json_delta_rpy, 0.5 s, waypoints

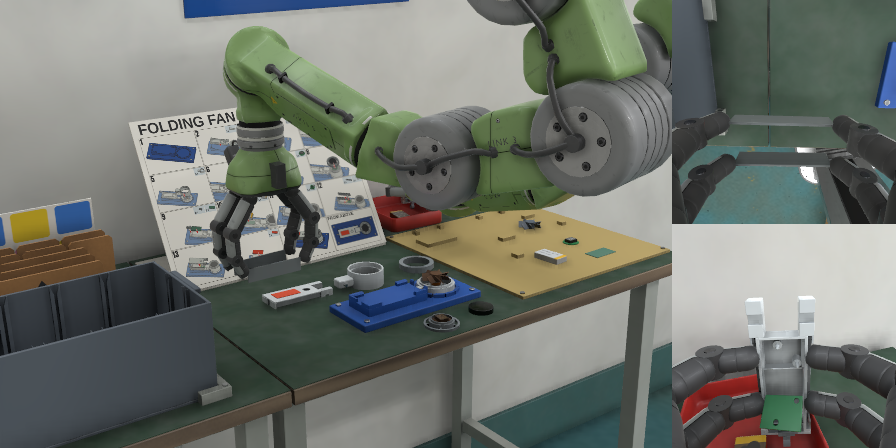R 750 -411 862, 86 -49 -15, -50 -87 0, 29, tips 19 -23 130, 18 22 131, -18 22 130, -18 -22 130. L 471 209 930, 0 0 -100, -21 -98 0, 75, tips 18 43 146, 18 -48 146, -18 -46 146, -18 46 146. Base. Camera -369 913 1327, 68 -67 -31, -71 -70 -3

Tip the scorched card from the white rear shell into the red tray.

{"right": {"position": {"x": 11.8, "y": -7.2, "z": 9.9}, "rotation": {"roll": 8.6, "pitch": 13.9, "yaw": 1.0}, "grip": 0.11, "thumb": {"thumb_x": -1.0, "thumb_y": 2.0, "thumb_z": 0.0}, "index": {"index_x": -1.0, "index_y": -4.3, "index_z": -1.4}, "middle": {"middle_x": -1.0, "middle_y": -5.0, "middle_z": -2.0}, "ring": {"ring_x": -1.0, "ring_y": 5.6, "ring_z": -2.4}}, "left": {"position": {"x": 0.1, "y": -0.2, "z": 0.0}, "grip": 0.48, "thumb": {"thumb_x": 0.0, "thumb_y": -4.4, "thumb_z": -0.3}, "index": {"index_x": 0.0, "index_y": 5.3, "index_z": 0.1}, "middle": {"middle_x": 0.0, "middle_y": 4.0, "middle_z": 0.0}, "ring": {"ring_x": 0.0, "ring_y": -3.1, "ring_z": 0.0}}, "base": {"forward": 0.0, "left": 0.1, "turn_left": 0.0}}
